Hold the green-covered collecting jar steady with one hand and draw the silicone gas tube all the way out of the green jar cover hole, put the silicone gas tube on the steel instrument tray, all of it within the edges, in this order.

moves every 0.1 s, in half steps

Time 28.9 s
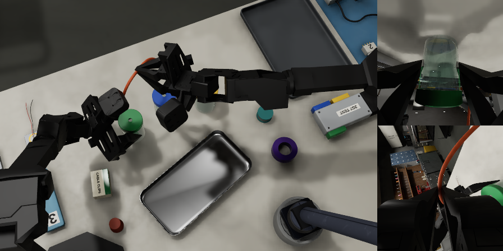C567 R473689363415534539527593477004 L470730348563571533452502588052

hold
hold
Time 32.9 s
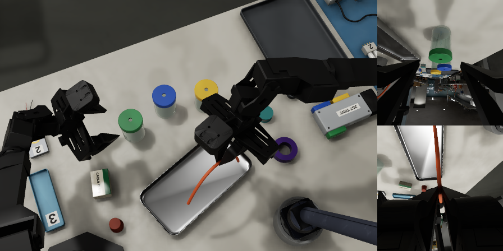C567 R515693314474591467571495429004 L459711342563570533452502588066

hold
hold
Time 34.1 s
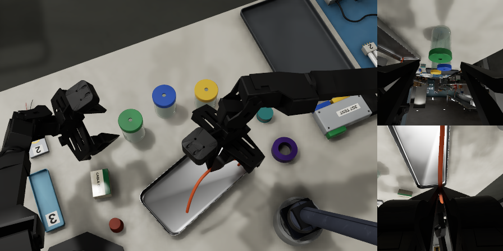C567 R510706315475592470569495427004 L459711342563570533452502588066

R427552529513512527500
R431554529512512525500
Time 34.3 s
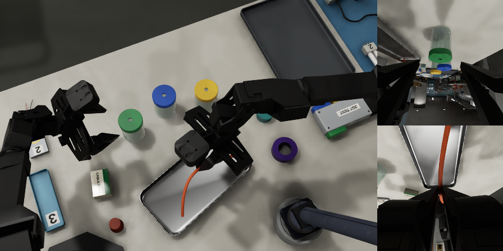C567 R504711317468591474566502425004 L459711342563570533452502588066

R440560528512512521500
R445560525510510517500
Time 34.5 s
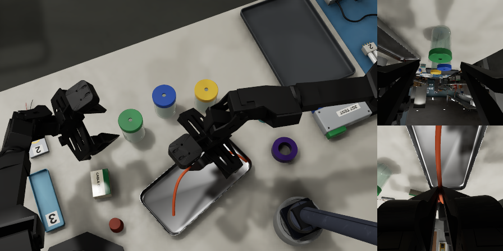C567 R500717319463590479564508424004 L459711342563570533452502588066

R455556515505508513500
R464552502499506510500
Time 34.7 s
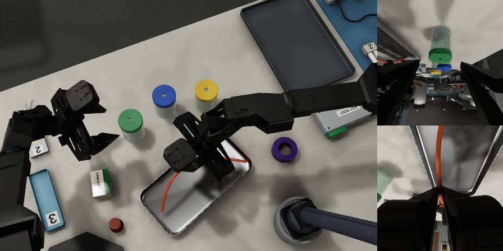C567 R497722320461590481563511423004 L459711342563570533452502588066

R468536493494504510500
R471528489493502511500
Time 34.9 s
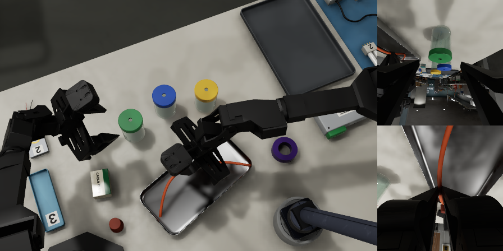C567 R495730320460590482562512422004 L459711342563570533452502588066

R476518491
R479506492
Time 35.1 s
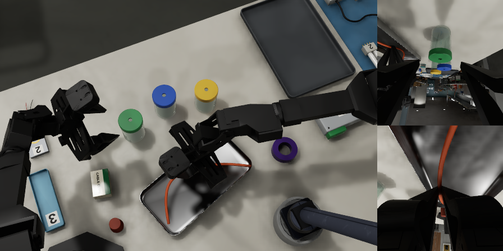C567 R494734320460589481561511422004 L459711342563570533452502588066

R483492494496500509500
R486482496
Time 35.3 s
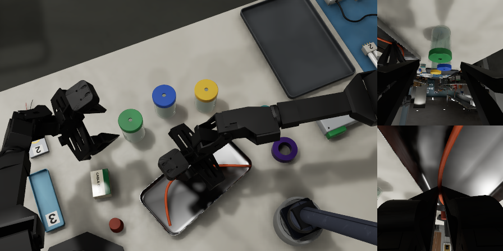C567 R493737319459589480561510421004 L459711342563570533452502588066

hold
hold
